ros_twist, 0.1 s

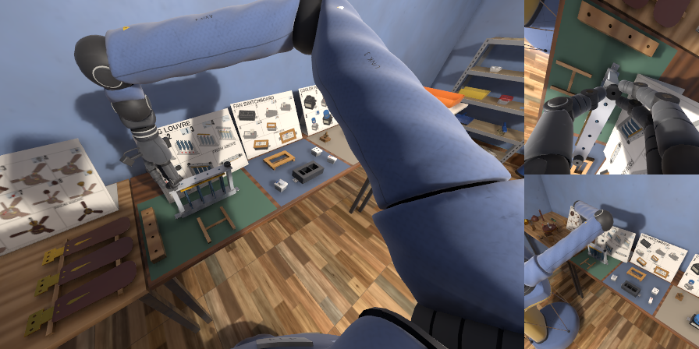R 626 188 174, 0 1 -100, 74 67 0, 17, tips 0 -20 176, 15 20 177, -15 18 177. Base. Camera 139 -21 588, 73 -17 -66, -23 -97 0

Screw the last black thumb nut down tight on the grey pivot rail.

twist: {linear: {x: 0.000, y: 0.008, z: 0.010}, angular: {x: -0.07, y: 0.02, z: 0.05}}
gripper: {position: 0.002}
thumb: {thumb_x: 0.000, thumb_y: -0.014, thumb_z: 0.002}
index: {index_x: 0.000, index_y: 0.027, index_z: 0.010}
middle: {middle_x: 0.000, middle_y: 0.013, middle_z: 0.004}
cmd_vel: {linear: {x: 0.000, y: 0.000}, angular: {z: 0.00}}
